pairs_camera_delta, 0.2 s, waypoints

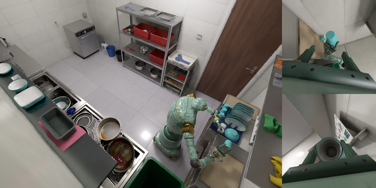R 912 562 1446, 71 -66 -26, 69 72 5, 73. L 922 401 1585, 7 82 -56, -57 -43 -70, 88. Base. Camera 2499, 1 -65 -76

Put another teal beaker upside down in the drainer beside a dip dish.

R: position x=-11 y=-20 z=+12 rotation rx=-2.0 ry=+2.2 rz=-12.3 grip=-10 | L: position x=-15 y=+12 z=-22 rotation rx=-5.8 ry=-0.3 rz=+0.9 | base forward=+0 left=+0 turn_left=+0.0
